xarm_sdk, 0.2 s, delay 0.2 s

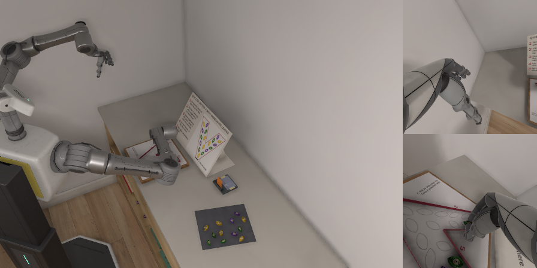R 639 -349 36, 0 1 -100, 73 69 0, 1, tips 18 39 122, 19 64 124, 7 47 74, -11 45 66. L 672 -54 492, 0 0 -100, -100 0 0, 104, tips 9 10 133, 25 -112 135, 6 -113 135, -11 -113 131. Base. Camera -747 -995 1547, 70 20 -68, 29 -96 1
right.set_servo_cartesian([639.0, -349.1, 36.5, 179.9, -0.3, 133.2])
right.set_gripper_position(5)
right.move_thumb(17.7, 38.6, 122.3)
right.move_index(19.1, 63.6, 124.2)
right.move_middle(7.3, 47.1, 74.3)
right.move_ring(-10.6, 44.5, 65.8)
left.set_servo_cartesian([671.6, -53.6, 492.4, 179.9, 0.1, -90.0])
left.set_gripper_position(850)
left.move_thumb(8.8, 9.9, 133.1)
left.move_index(24.9, -112.5, 134.8)
left.move_middle(6.5, -112.6, 135.3)
left.move_ring(-11.4, -113.2, 131.3)
base.move(0.0, 0.0, 0.0)

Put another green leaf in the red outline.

right.set_servo_cartesian([639.0, -348.8, 34.6, 179.8, -0.3, 133.2])
right.set_gripper_position(0)
right.move_thumb(17.7, 40.6, 122.3)
right.move_index(19.1, 61.6, 123.2)
right.move_middle(7.2, 47.1, 74.8)
right.move_ring(-10.6, 43.8, 66.1)
left.set_servo_cartesian([671.5, -53.6, 492.6, 179.9, 0.1, -90.0])
